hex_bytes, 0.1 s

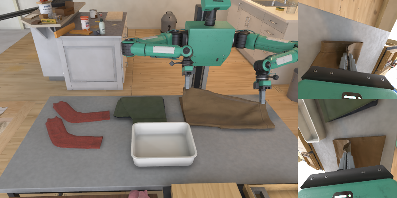R 232 679 1158, 2 85 -53, -1 53 85, 2. L 659 729 1081, 2 85 -53, 2 -53 -85, 6. Base. Camera 815, 0 55 83, 100 -1 0

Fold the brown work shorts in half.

8048A283482F801800F987FE7A681C7CD80A808F57800800800
